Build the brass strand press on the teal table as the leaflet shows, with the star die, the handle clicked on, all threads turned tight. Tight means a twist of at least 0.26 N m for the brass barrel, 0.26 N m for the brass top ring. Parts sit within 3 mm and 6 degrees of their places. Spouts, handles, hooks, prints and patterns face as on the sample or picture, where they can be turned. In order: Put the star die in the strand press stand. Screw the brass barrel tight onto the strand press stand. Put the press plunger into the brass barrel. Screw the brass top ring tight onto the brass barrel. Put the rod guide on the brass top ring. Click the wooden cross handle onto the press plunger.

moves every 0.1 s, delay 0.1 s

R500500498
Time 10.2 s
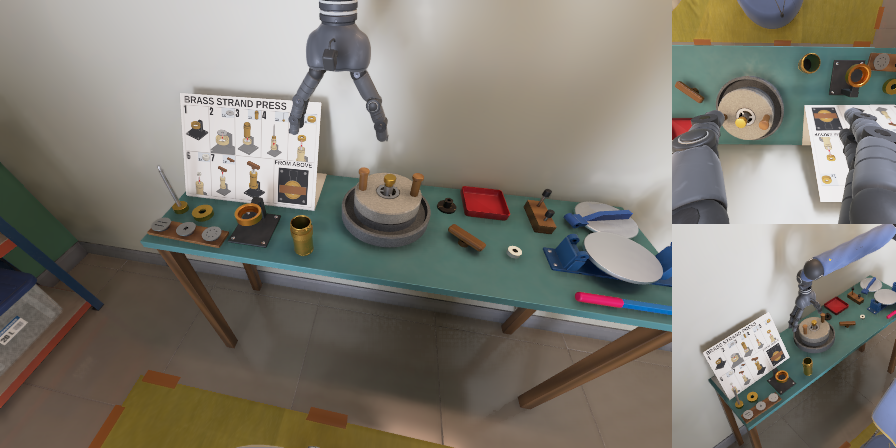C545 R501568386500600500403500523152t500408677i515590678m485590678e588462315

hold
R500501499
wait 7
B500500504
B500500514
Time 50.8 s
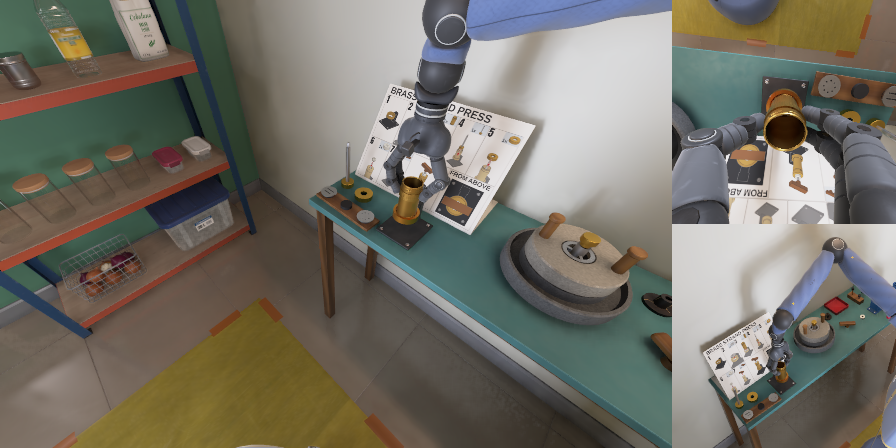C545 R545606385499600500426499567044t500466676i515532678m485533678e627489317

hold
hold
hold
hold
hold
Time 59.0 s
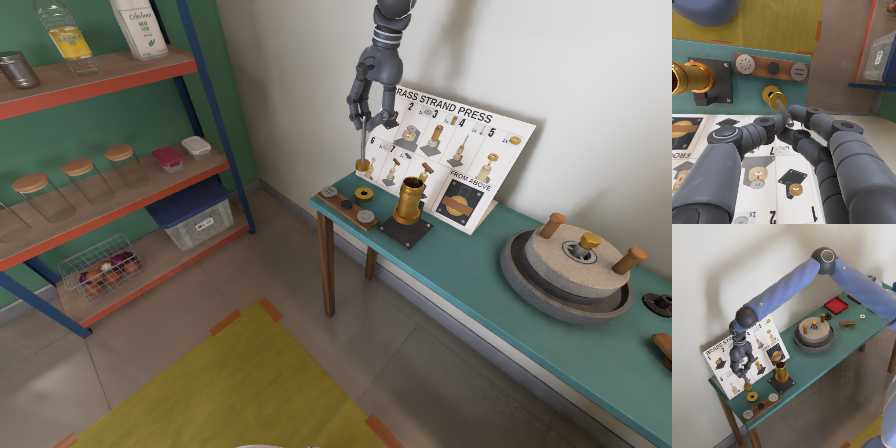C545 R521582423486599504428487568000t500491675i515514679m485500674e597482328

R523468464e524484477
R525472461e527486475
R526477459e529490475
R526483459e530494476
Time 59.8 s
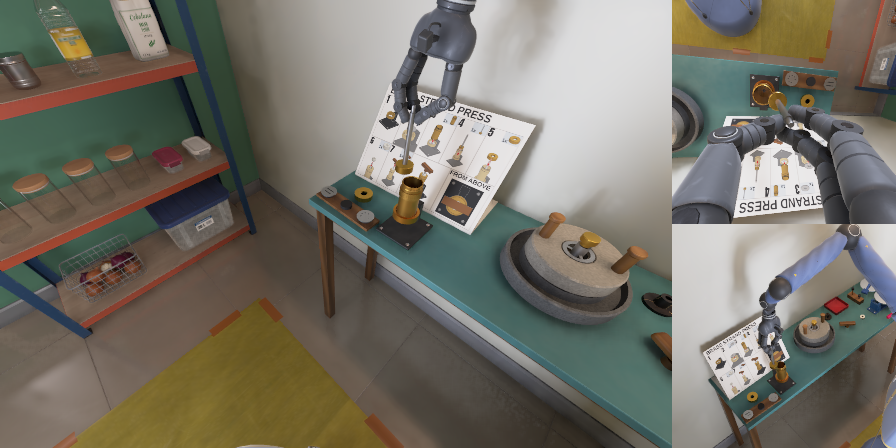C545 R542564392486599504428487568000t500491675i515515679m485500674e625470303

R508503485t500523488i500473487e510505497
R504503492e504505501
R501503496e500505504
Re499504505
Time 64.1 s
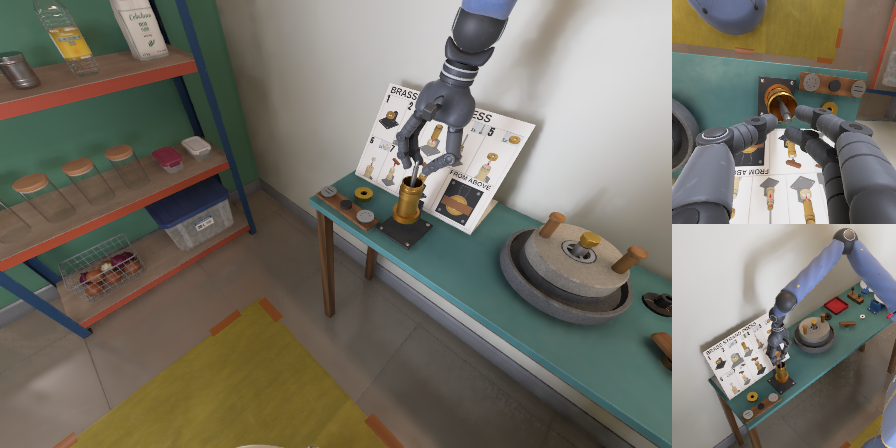C545 R547588386486599503427488567020t500478676i515525678m485515676e635482305

R486497514500468498500t500490501i500508500m500513501e469490517
R485517518500460497500t500483500i500516500m500520501e464497526
R484525520500457497500t500481500i500518500m500520500e460500529
R484526520501456498500e458500528
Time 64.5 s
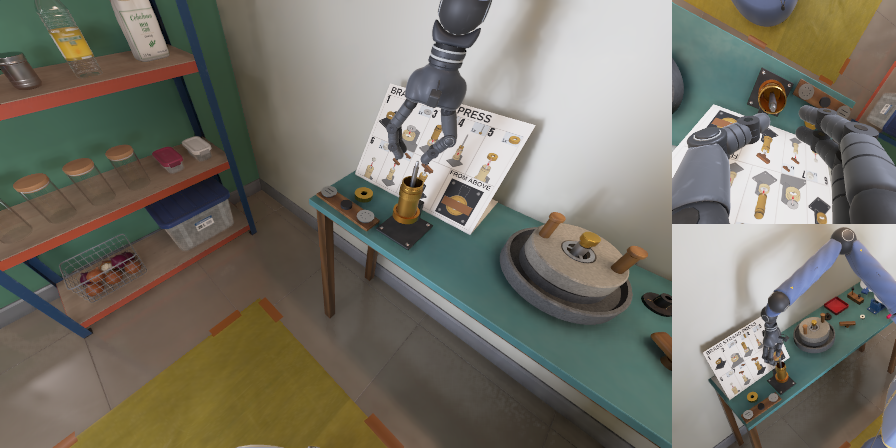C545 R542586392488599497405490530043t500466677i515532678m485531678e624476310

R484525518502456498500e457500526
R484525518503456498500e457501524
R484525518503456499500e456503523
R484525518502456499500e457504521
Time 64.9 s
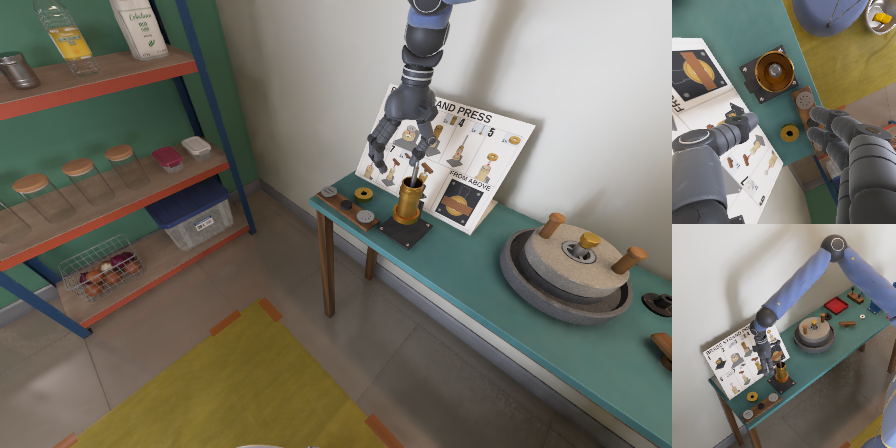C545 R536597400494600493407492464068t500454677i515544678m485544678e606474319

R485525518503456499500e459506520
R485526518503457499500e461508519
R484526518503457500500e463509518
R484525519503456501500e464510516
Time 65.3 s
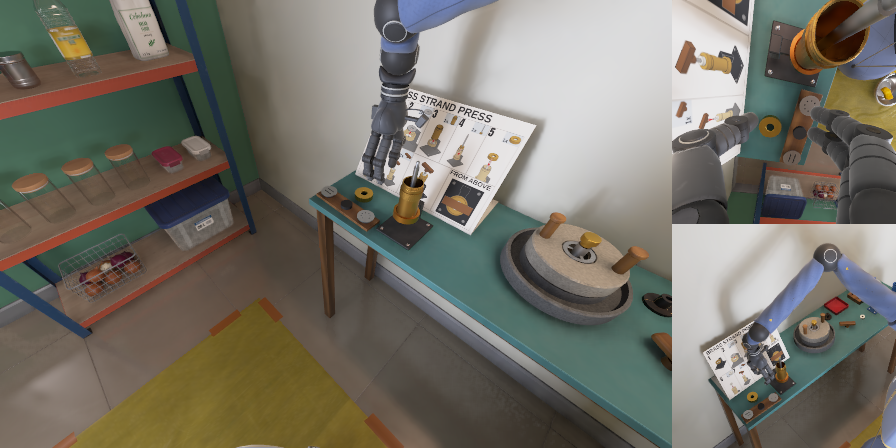C545 R530608409500600493449494414068t500454677i515544678m485544678e588474325

R485525518503456501500
R485526518503456501500
R485525517503458501500e487527521
R486524516503462502500e504538524
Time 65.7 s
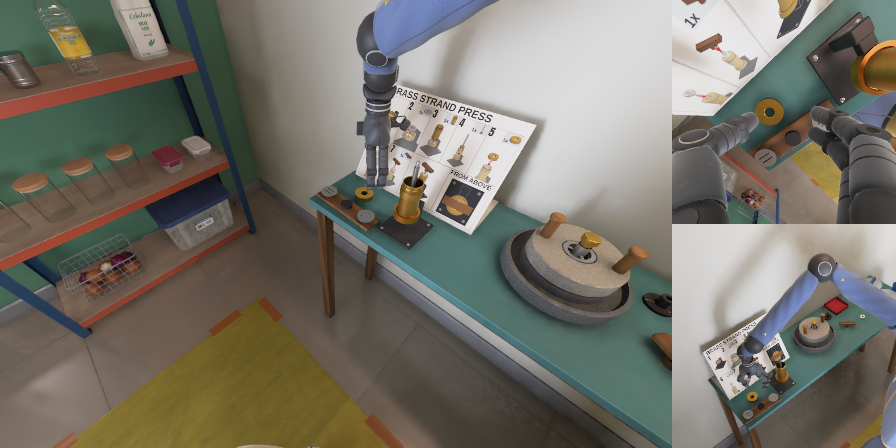C545 R524619417501600497513497401068t500454677i515544678m485544678e573476330

R492524511502473502500e510539522
R496521505501486501500e508533518
R497511500501494500500e504522512
R497503499
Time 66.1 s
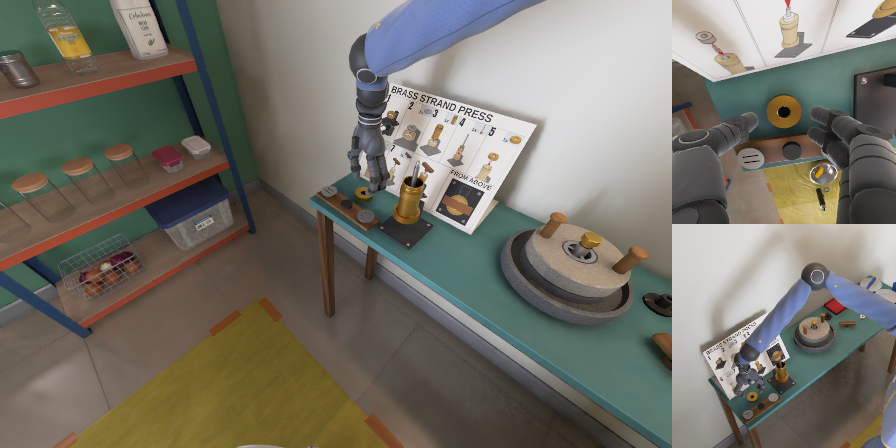C545 R520629422500600499552499415068t500454677i515544678m485544678e576488337

hold
hold
hold
hold
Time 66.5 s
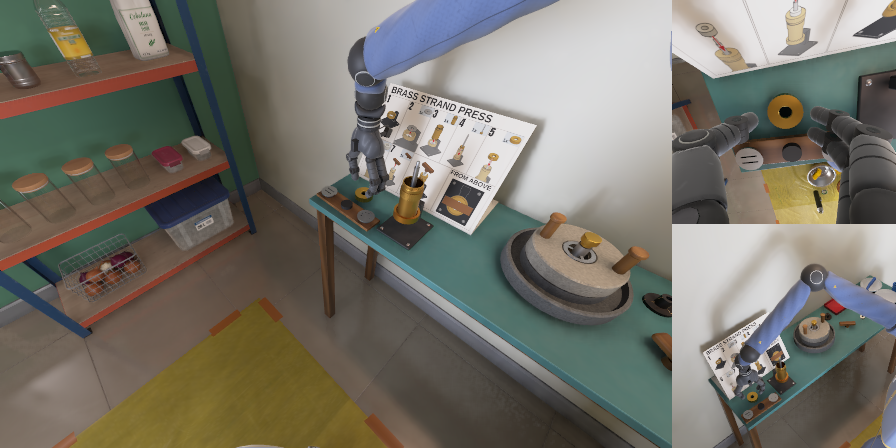C545 R520630422500600500553500416068t500454677i515544678m485544678e576489338

R500501499
R500501500
hold
hold
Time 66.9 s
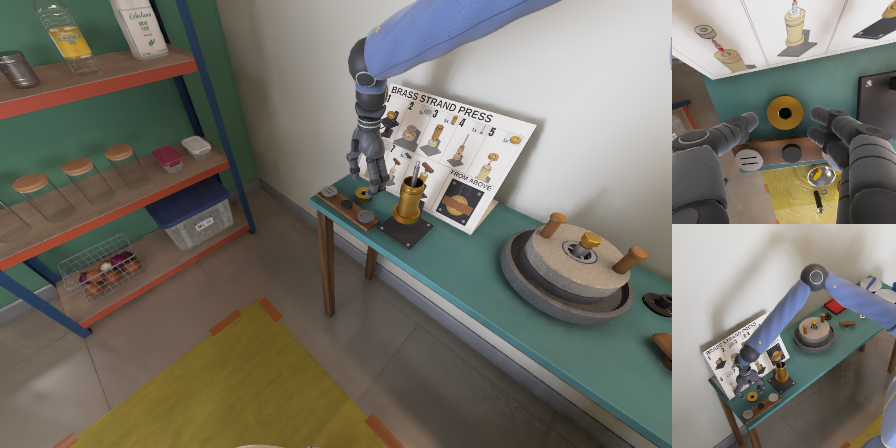C545 R520630423500600500553500415068t500454677i515544678m485544678e576489338

hold
R500506499e500514508
R500511499e503521511
R500516499e506527513
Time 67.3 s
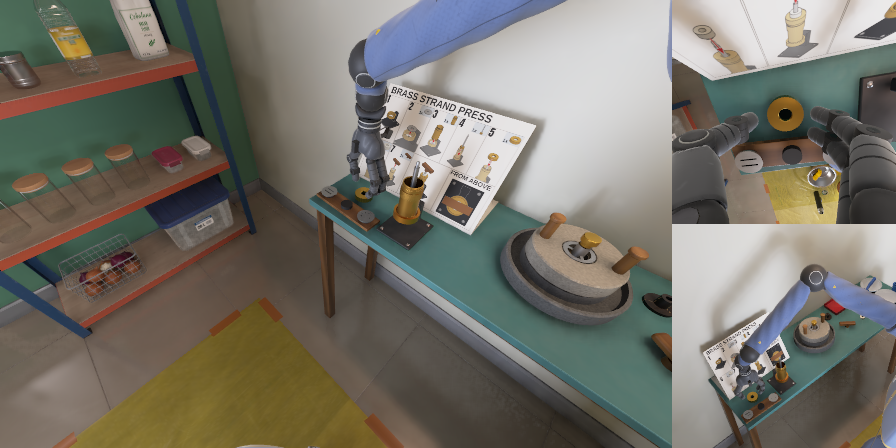C545 R521632423500600500553500415068t500454677i515544678m485544678e577490338

R499516499t500504500i500495500m500496500e508530513
R498514499t500505500m500495500e506527512
R499510499t500505500i500495500m500495500e503521509
Rt500505500i500494500m500495500e500515507
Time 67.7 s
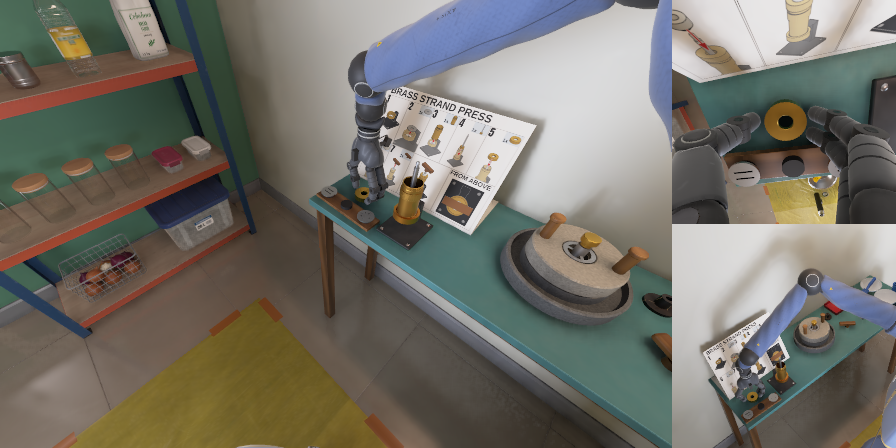C545 R520638423499600500553500415061t500458677i515540678m485541678e581499342

R499501498500500499500t500505500i500494500m500495500
Rt500505500i500495500m500495500
Rt500506500i500494500m500495500
Rt500502500i500498500m500499500
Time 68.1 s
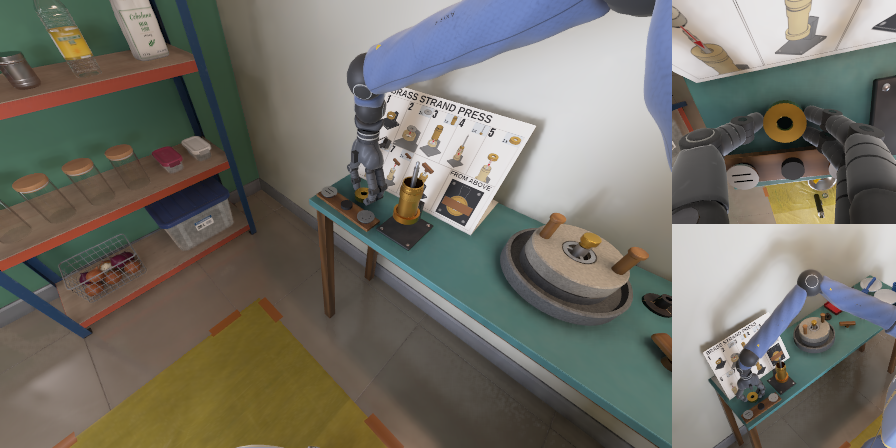C545 R520639423500600500553500415051t500462677i515535679m485536678e582500342

Rt500512497i500491498m500492498
Rt500523493i500483495m500483496
Rt500531489i500476493m500477494
Ri500477493m500478494
Ri500476492m500477493
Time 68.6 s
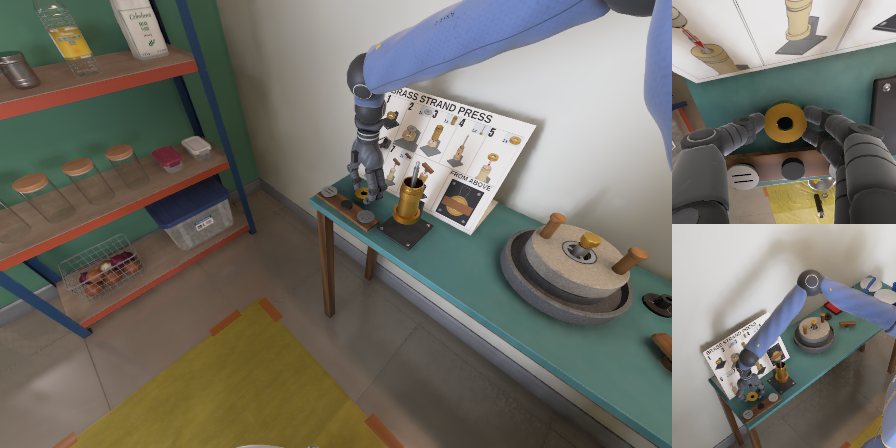C545 R520639423500600500553499415048t500465676i515534678m485535678e582500342

hold
Ri500476493
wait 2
R499491499
R499480498501498500500
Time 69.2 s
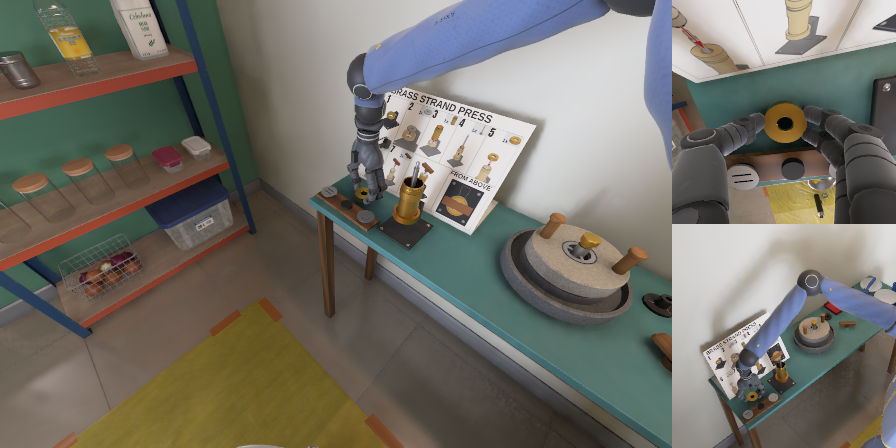C545 R520638423500600500553499415047t500465676i515534678m485535678e582500342

R504468491501488500500
R509459482500476500500e514480487
R513451476499466500500e517473481
R516448473499461499500
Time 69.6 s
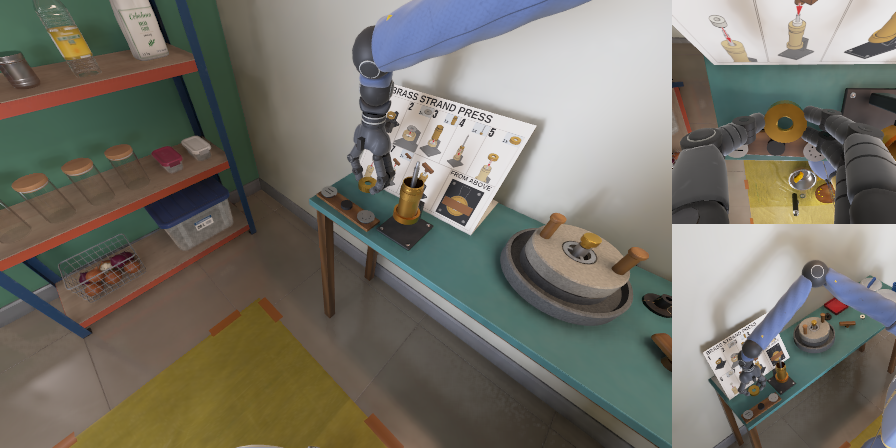C545 R523623418500600501573501431047t500465676i515534678m485535678e586491337

R515447472500459499500
R515447472499458499500
R516447472499458499500
R516447472499458500500e501459462
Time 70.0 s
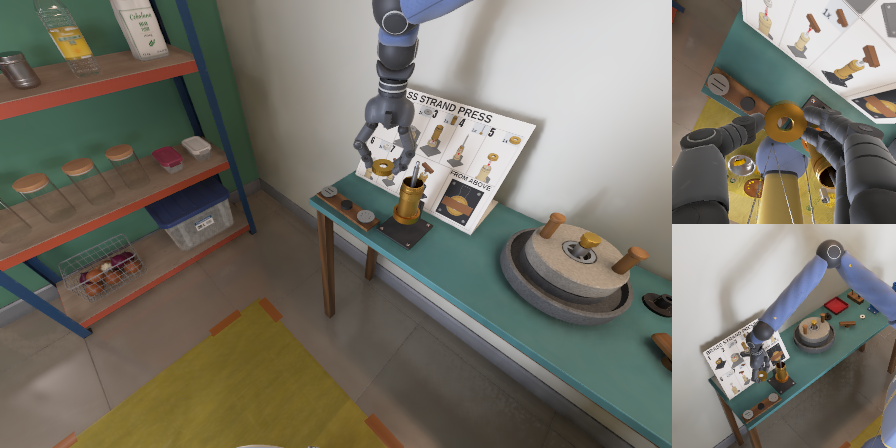C545 R531600406500600501599500486047t500465676i515534678m485535678e591470322

R516448471499458500500
R516451470499459499500
R519465466499461499500e517482471
R521483464499465499500e535501484
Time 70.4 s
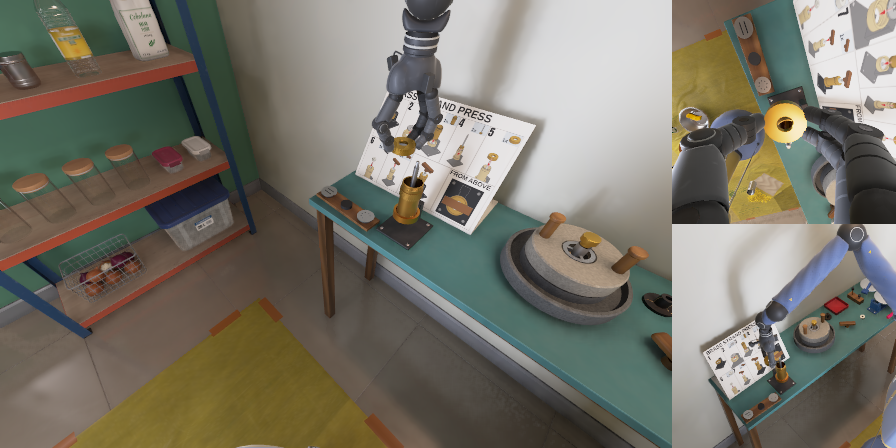C545 R538578394500600502588499547047t500465676i515534678m485535678e593451301

R517501474499477500500e529509497
R508511487498489500500e511510506
R500510495499496499500
hold
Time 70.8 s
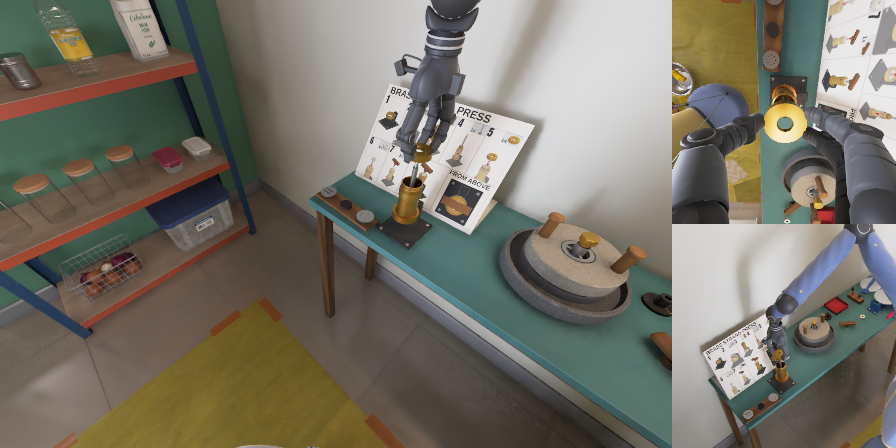C545 R544579385499600500571500571047t500465676i515534678m485535678e604450295

hold
R500500498499500500500
hold
R499500500
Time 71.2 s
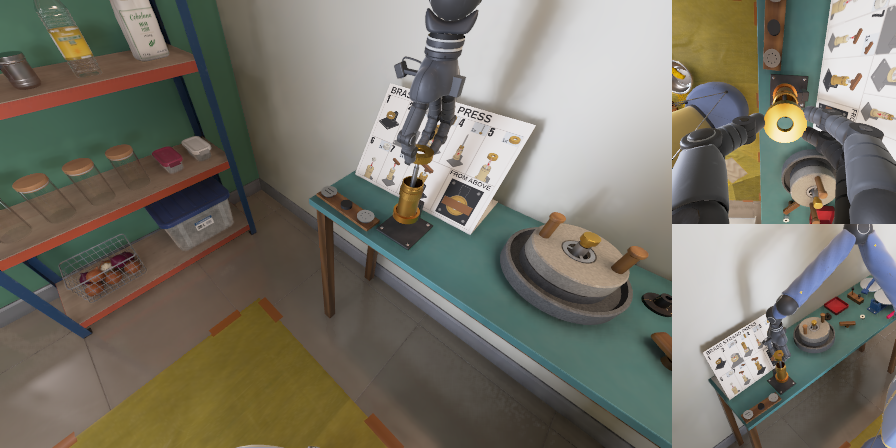C545 R544579385500600500570500571047t500465676i515534678m485535678e605450295

hold
hold
R498500499
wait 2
R498508500
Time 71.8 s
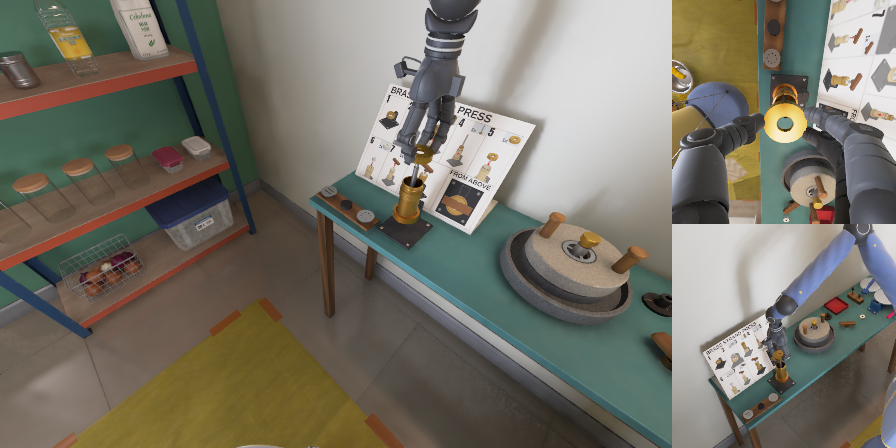C545 R544579385500600500570500571047t500465676i515534678m485535678e605450295

R498516501501500500500
R499526500
R499531499
R498528499
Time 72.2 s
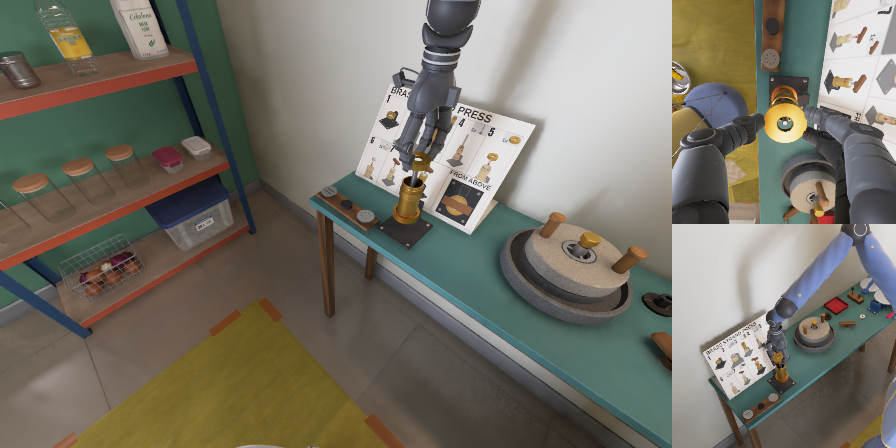C545 R544586385500600500570500571047t500465676i515534678m485535678e606453298

R498521499
R499514499
R499509499500502499500
R499505499500512499500
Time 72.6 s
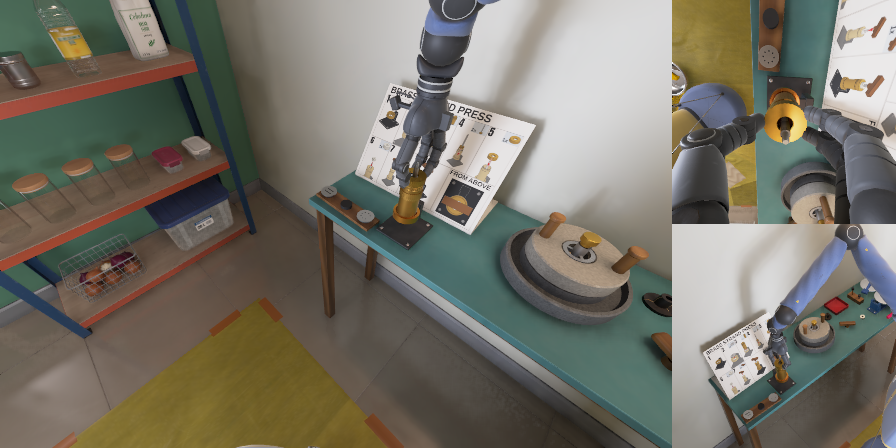C545 R544596385500600500570500571047t500465676i515534678m485535678e607458303

R498501500500524500500e517523515
R498501500500536501500
R499501500500545501500
R498501499500549500500
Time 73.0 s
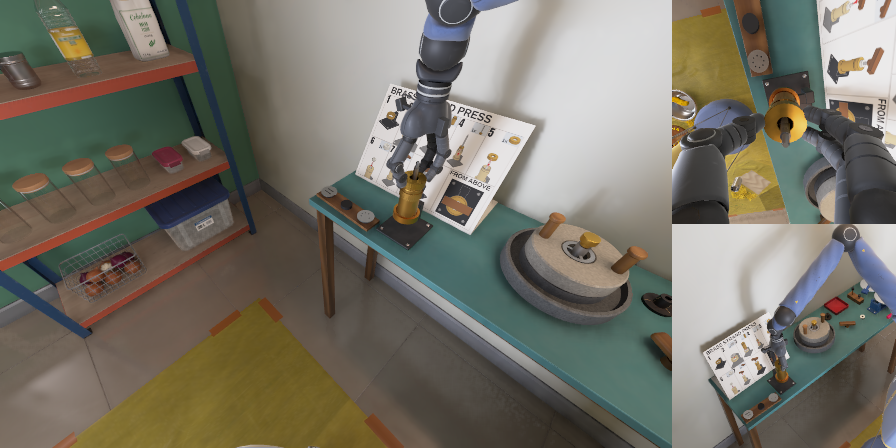C545 R544597385500600500590500544047t500465676i515534678m485535678e612464306

R498501499500550499500
R499501499500549500500
R499501499500550500500e509518510
R499501499500550500500
